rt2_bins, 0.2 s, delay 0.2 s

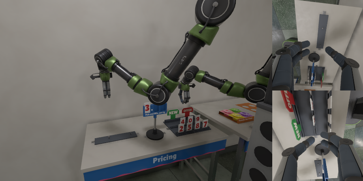R 471 90 972, -1 0 -100, -100 -9 1, 14, tips 0 -16 145, 12 15 147, -12 15 147. L 413 641 1090, 0 0 -100, 100 9 0, 38, tips 0 28 146, 12 -27 147, -12 -27 147. Base. Camera -411 597 1337, 95 -16 -27, -18 -98 -3

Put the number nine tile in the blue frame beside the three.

0 135 96 112 128 128 128 226 128 128 128 128 128 128 128 128 128 128 128 128 128 128 128 179 128 128 128 128 128 128 128 128 128 128 128 128
